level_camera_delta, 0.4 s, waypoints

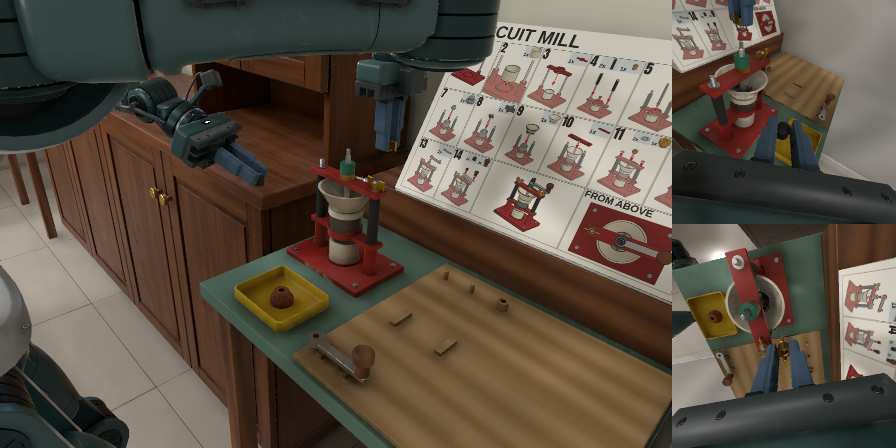R 89 234 723, 1 100 -1, 71 0 70, 15. L -116 287 702, 82 42 -38, -42 -1 -91, 17. Base. Camera 466, 2 47 88, 100 -3 0

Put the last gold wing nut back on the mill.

R426502551501502500485 L500500500500500500483 B500500500
